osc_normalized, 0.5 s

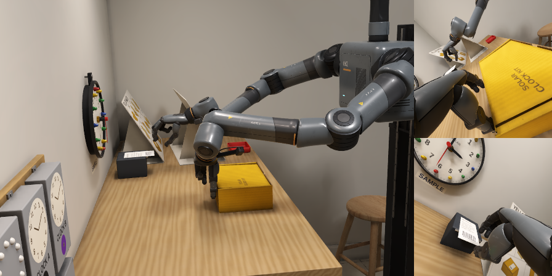R 774 -281 923, 46 -14 -88, 84 -26 48, 30, tips 17 24 123, 26 70 125, 6 70 124, -13 40 67. L 648 125 862, -1 -14 -99, -2 99 -14, 78, tips 17 1 124, 28 -94 125, 6 -94 125, -13 -40 67. Base. Camera 821 1445 1331, -12 -96 -23, -99 14 -5

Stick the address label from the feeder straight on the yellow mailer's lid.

[0.128, 0.035, -0.223, -0.094, -0.341, 0.056, 0.37, 0.000, 0.000, 0.000, 0.000, 0.000, 0.000, 0.000, 0.000, 0.000, 0.000, 0.000, 0.000, 0.000, 0.000, 0.000, 0.000, 0.000, 0.000, -0.63, 0.000, 0.000, 0.000, 0.000, 0.000, 0.000, 0.000, 0.000, 0.000, 0.000, 0.000, 0.000, 0.000, 0.000, 0.000]
